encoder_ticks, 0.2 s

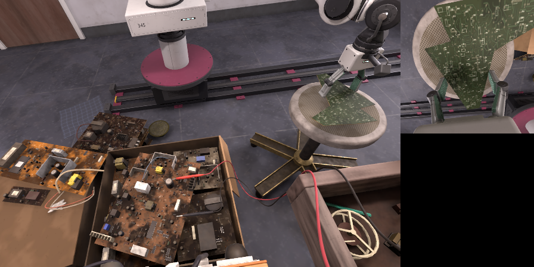R joints -39 68 119 0 90 36, 714 546 515, 1 0 -100, 5 -100 0, 96. Torso joints 26. Base. Camera 1168 49 990, -61 3 -79, 13 99 -7
1607,2824,3407,2044,3071,2458,96,26,0,0,2048

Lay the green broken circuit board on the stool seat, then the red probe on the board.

1590,2852,3390,2045,3067,2475,87,26,0,0,2048
